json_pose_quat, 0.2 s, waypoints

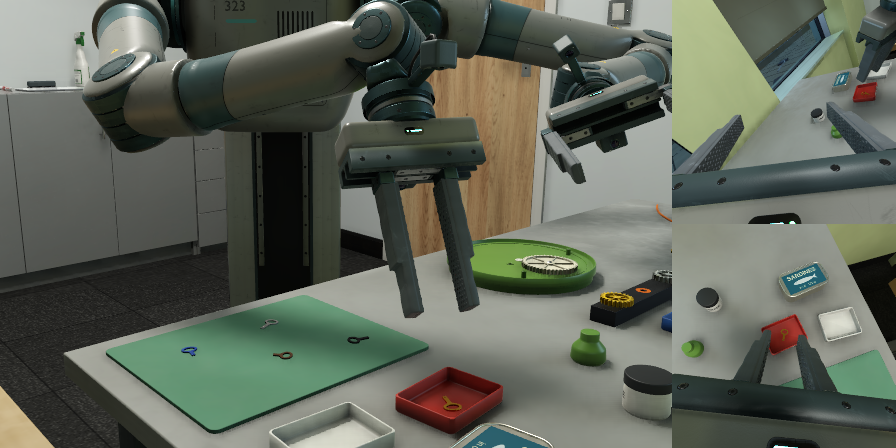R 756 207 86, 52 16 -84, 26 -96 -2, 40. L 578 444 196, 98 -6 -18, -12 -92 -37, 128. Camera 1334 122 293, -97 -1 -23, -1 100 0
{"right": {"position": [0.756, 0.207, 0.086], "rotation": [0.049, -0.950, -0.123, -0.282], "gripper": 0.040}, "left": {"position": [0.578, 0.444, 0.196], "rotation": [0.105, -0.750, 0.169, -0.631], "gripper": 0.128}}

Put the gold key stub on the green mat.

{"right": {"position": [0.761, 0.210, 0.075], "rotation": [0.037, -0.955, -0.110, -0.274]}, "left": {"position": [0.579, 0.444, 0.196], "rotation": [0.105, -0.749, 0.170, -0.631]}}
